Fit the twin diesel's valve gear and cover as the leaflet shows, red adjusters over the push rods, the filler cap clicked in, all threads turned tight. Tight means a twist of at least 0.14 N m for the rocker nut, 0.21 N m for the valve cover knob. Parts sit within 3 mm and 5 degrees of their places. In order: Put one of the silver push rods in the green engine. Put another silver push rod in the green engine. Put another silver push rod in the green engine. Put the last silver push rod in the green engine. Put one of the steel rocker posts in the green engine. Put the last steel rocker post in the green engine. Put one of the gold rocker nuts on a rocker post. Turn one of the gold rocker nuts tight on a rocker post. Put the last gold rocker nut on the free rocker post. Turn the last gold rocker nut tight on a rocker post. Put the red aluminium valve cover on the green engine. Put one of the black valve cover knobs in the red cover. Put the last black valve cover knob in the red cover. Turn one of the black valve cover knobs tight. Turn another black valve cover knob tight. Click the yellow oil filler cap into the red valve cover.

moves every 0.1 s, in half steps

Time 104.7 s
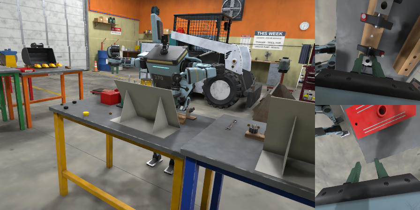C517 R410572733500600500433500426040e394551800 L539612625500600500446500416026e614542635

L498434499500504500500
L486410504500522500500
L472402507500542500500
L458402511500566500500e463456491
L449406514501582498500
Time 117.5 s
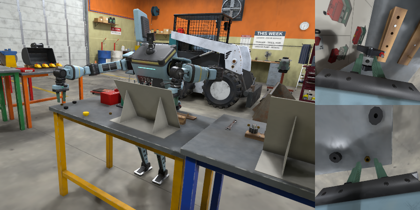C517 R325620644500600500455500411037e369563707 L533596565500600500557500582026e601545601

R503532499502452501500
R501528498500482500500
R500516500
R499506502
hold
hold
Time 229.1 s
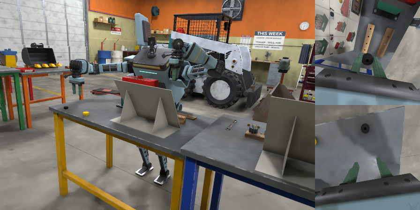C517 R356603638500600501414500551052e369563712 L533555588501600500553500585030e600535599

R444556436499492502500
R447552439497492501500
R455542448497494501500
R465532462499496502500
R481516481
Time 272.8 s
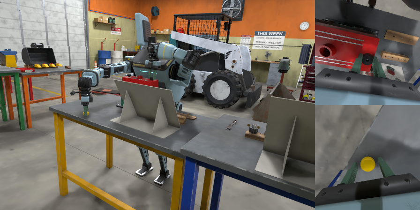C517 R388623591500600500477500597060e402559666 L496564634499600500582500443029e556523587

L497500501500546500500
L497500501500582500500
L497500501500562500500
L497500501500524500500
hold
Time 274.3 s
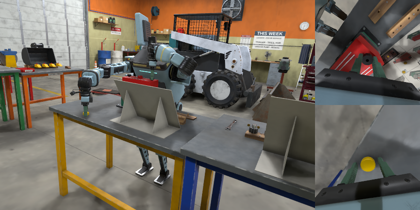C517 R388623591500600500477500597060e402559666 L496564634499600500493500400029e551533584

R499500502
hold
L497498503498508499500
L497498503498546499500
L497498503498580499500e480518497
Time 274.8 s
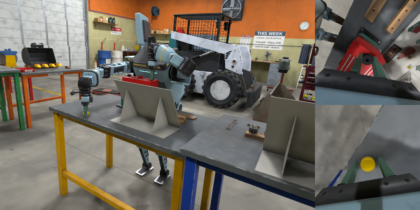C517 R388623591500600500477500597060e402559667 L496564634499600500471500404029e550535584

L497498503498562499500
hold
hold
hold
L497498503498502499513
hold
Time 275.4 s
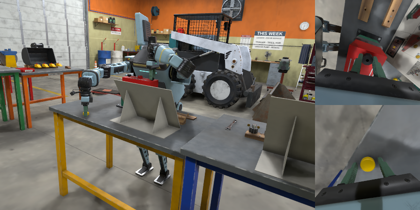C517 R388623591500600500477500597060e402559667 L496564634499600500453500412029e548537584

hold
hold
L501500498500476500500
L501500498500434500500e525464507
L501500498500406500500e538444513
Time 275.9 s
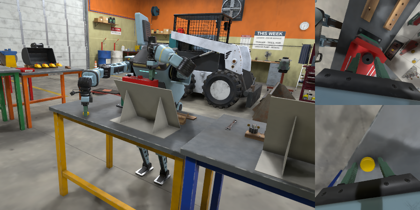C517 R388623591500600500477500597060e402559667 L496564634500600500474500404042e550533584

L503500499499396502500
L502500501499394502500e523462512
L500500500502396501500
L500500500502398501500e519468513
L500500500500398500500e512478508
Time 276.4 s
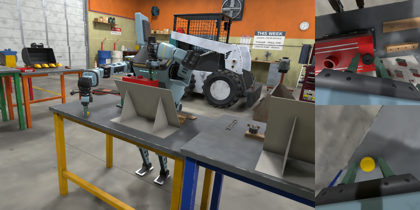C517 R388623591500600500477500597060e402559667 L496564634500600500565500424042e557523588

L500498500499398502500
L500500500499398502500
L501500498500396500500e516470514
L501500498500394500500
L500498500499396502500
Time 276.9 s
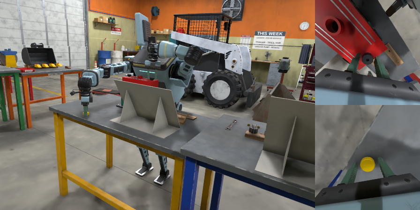C517 R388623591500600500477500597060e402559667 L496564634500600499599501511042e560516591

L500500500501400503500
L500500500502400501500e502498501
L500500500500400500500e495506496
L500500500500400500500e496502499
L500500500500400500500e497504497
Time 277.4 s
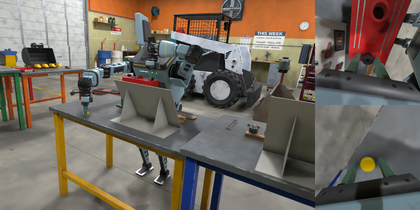C517 R388623591500600500477500597060e402559667 L496564634500600499550501586042e560515592

L500500500500400500500
L500502500499400502500e500500500
L500500500499408502500
L500500500502442501500
hold
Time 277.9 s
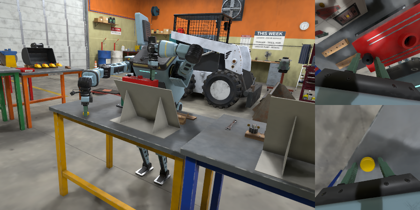C517 R388623591500600500477500597060e402559667 L496564634500600499472501596042e561514592

L500500500500496500500
hold
hold
L500500500500502500460
L500500500500502500460
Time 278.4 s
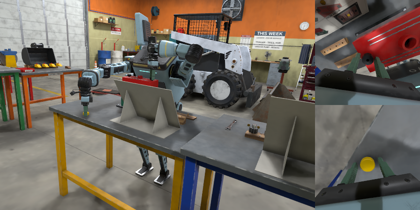C517 R388623591500600500477500597060e402559667 L496564634500600499471501596036e561514592

L500500500500500500464
hold
L500500500500508500500e494512494
L500500500500546500500e484538479
L500500500500578500500
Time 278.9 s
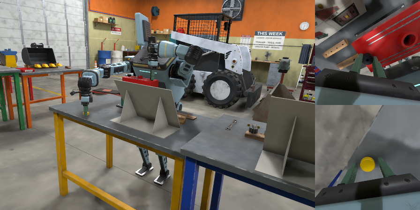C517 R388623591500600500477500597060e402559667 L496564634500600500485500599029e559517590

L500500500500560500500
hold
hold
L500500500500500500500
L500500500500508500500
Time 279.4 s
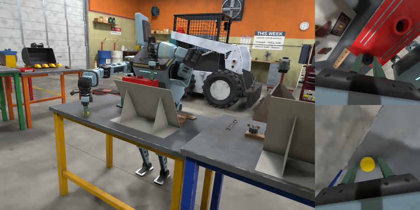C517 R388623591500600500477500597060e402559667 L496564634500600500511500599029e558521589

L500500500500546500500
L500500500498578499500
L500498500498560499500
hold
L500498500498504499500
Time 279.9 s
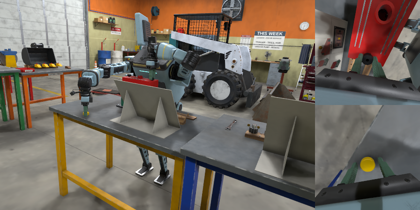C517 R388623591500600500477500597060e402559667 L496564634499600500550501587029e556525587

hold
hold
hold
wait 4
L500496500498544499500
L500496500499584497500e484520492
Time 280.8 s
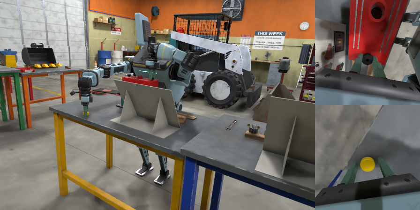C517 R388623591500600500477500597060e402559667 L496564634499600500568501574029e555526586

L500496500498564499500
hold
hold
L500496500498500499500
L500496500498508499500
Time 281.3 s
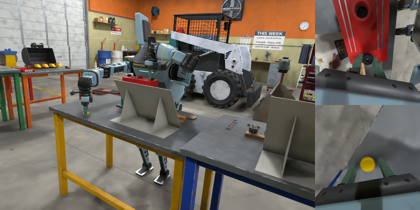C517 R388623591500600500477500597060e402559667 L496564634499600500581501559029e554528586

L500496500498546499500
L500496500499578497500
L500496500499560497500
L500496500498522499500
hold
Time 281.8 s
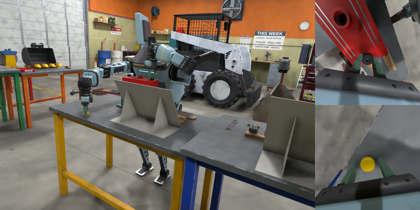C517 R388623591500600500477500597060e402559667 L496564634499600500597501523029e551533584

hold
L499496502498546499500e490506499
L499496502498584499500
L499496502498564499500
hold
